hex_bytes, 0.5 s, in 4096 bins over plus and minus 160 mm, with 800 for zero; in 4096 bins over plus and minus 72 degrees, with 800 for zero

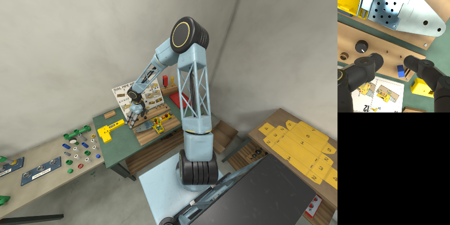R -247 777 589, -9 100 -2, -57 -7 -82, 31, tips 0 -28 176, 30 125 157, 0 26 178, -30 118 163. Base. Camera 876, 0 77 63, 100 0 0

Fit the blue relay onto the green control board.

4779069317F587B6EFCC68008008008008008008008008008007FB800800800800
